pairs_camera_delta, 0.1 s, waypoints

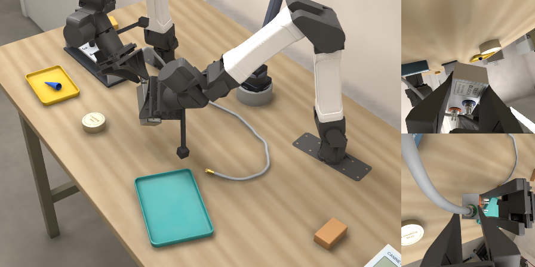R -149 -142 1503, 45 85 27, 75 -19 -63, 31. L -126 -42 1490, -64 0 76, -76 -3 -64, 45. Camera 1013, 1 -76 -65

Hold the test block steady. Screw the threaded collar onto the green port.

R: position x=+2 y=-2 z=-4 rotation rx=-3.8 ry=-32.9 rz=+6.8 | L: position x=+1 y=+0 z=+0 rotation rx=+0.2 ry=+0.2 rz=-0.2 grip=-10
